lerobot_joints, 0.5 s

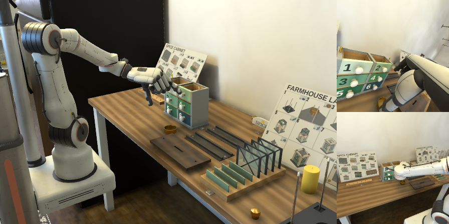R joints -36 -16 136 -94 76 102, 520 68 163, 43 -18 -88, 61 -66 43, 92, tips 21 -11 176, 21 142 178, 9 62 106, -14 57 93, -31 55 85. Torso joints 363. Base. Camera -218 -1162 694, 48 78 -39, 85 -53 -2
{"j1.pos": -36.4, "j2.pos": -15.8, "j3.pos": 135.8, "j4.pos": -94.2, "j5.pos": 75.6, "j6.pos": 102.2, "grip.pos": 67, "thumb_x.pos": 21.1, "thumb_y.pos": -11.2, "thumb_z.pos": 176.5, "index_x.pos": 21.2, "index_y.pos": 142.0, "index_z.pos": 178.2, "middle_x.pos": 9.0, "middle_y.pos": 61.6, "middle_z.pos": 105.8, "ring_x.pos": -14.1, "ring_y.pos": 56.8, "ring_z.pos": 93.3, "little_x.pos": -30.6, "little_y.pos": 55.2, "little_z.pos": 84.7, "t1.pos": 363.1, "forward.pos": 0.0, "left.pos": 0.0, "turn_left.pos": 0.0}

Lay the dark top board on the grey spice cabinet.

{"j1.pos": -14.7, "j2.pos": -23.4, "j3.pos": 134.4, "j4.pos": -59.2, "j5.pos": 50.8, "j6.pos": 65.7, "grip.pos": 67, "thumb_x.pos": 21.3, "thumb_y.pos": -11.0, "thumb_z.pos": 176.2, "index_x.pos": 21.3, "index_y.pos": 143.2, "index_z.pos": 177.5, "middle_x.pos": 9.2, "middle_y.pos": 61.2, "middle_z.pos": 105.3, "ring_x.pos": -14.1, "ring_y.pos": 56.9, "ring_z.pos": 92.8, "little_x.pos": -29.5, "little_y.pos": 55.8, "little_z.pos": 84.6, "t1.pos": 363.0, "forward.pos": -0.1, "left.pos": 0.2, "turn_left.pos": 0.0}
